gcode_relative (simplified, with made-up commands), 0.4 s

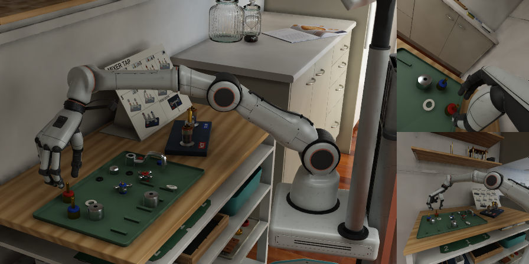R 780 276 86, 0 0 -100, 31 95 0, 48, tips 21 32 177, 33 101 178, 9 101 178, -14 57 94, -30 55 85. Base. Camera 106 1601 857, 19 -90 -40, -98 -21 1

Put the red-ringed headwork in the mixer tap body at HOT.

G91 G1 X0.2 Y0.9 Z-46.4 A0.0 B0.0 C0.0 S47.4
